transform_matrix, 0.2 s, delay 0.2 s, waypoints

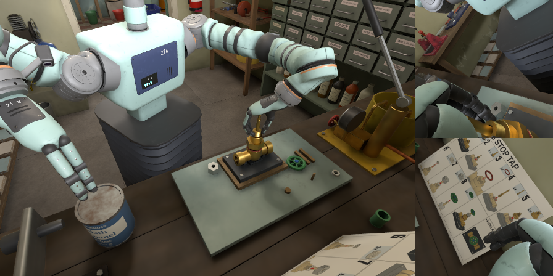R 393 -407 295, 0 0 -100, 100 0 0, 81, tips 13 -10 103, 18 89 104, 3 90 105. L 487 -7 159, 0 1 -100, 76 65 1, 15, tips 14 -25 104, 19 -53 105, 6 -52 105. Base. Camera 679 -439 533, -49 58 -66, 77 63 -2
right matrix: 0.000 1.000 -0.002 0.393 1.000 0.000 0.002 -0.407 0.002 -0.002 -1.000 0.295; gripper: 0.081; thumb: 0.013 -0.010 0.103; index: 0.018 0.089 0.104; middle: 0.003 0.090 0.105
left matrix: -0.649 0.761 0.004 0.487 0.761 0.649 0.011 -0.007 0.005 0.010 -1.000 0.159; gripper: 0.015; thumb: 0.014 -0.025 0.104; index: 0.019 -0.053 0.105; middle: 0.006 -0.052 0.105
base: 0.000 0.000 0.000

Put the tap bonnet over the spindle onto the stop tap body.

right matrix: 0.000 1.000 -0.001 0.393 1.000 0.000 0.001 -0.407 0.001 -0.001 -1.000 0.294
left matrix: -0.819 0.574 0.000 0.487 0.574 0.818 0.019 -0.006 0.011 0.015 -1.000 0.159; gripper: 0.020; thumb: 0.015 -0.022 0.105; index: 0.020 -0.056 0.105; middle: 0.005 -0.055 0.105
